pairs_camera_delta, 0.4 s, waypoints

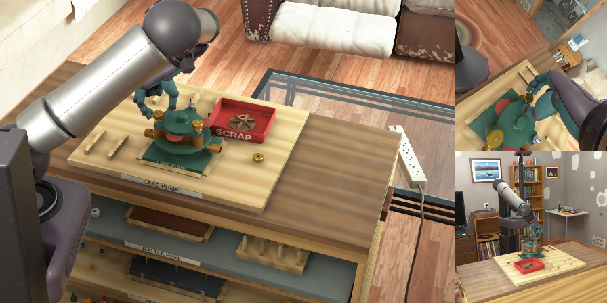R -157 -92 1741, 5 80 60, -100 3 5, 30, tips 15 24 124, 24 69 125, 6 69 125, -10 40 66, -21 39 59. Camera 1107, 3 -80 -60

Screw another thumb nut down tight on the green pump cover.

position x=+0 y=+1 z=+0 rotation rx=+1.3 ry=-48.2 rz=-36.0 grip=-7 thumb thumb_x=+0 thumb_y=+4 thumb_z=+0 index index_x=+0 index_y=-3 index_z=+0 middle middle_x=+1 middle_y=-4 middle_z=+0 little little_x=+0 little_y=+0 little_z=-1
